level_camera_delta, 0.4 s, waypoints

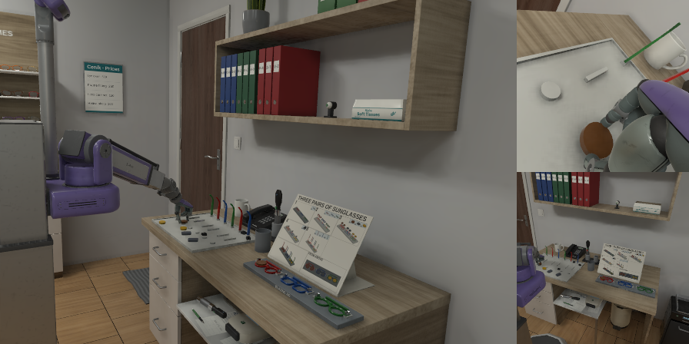R -376 588 2027, 0 100 0, 64 0 77, 14, tips 15 28 121, 15 80 123, 6 33 80, -8 30 73, -17 31 64. Base. Camera 618, 1 15 99, 100 -4 0

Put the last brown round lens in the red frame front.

R501495499500499500487t501507498i501493500m501499494r500498494l501500495 B501500500
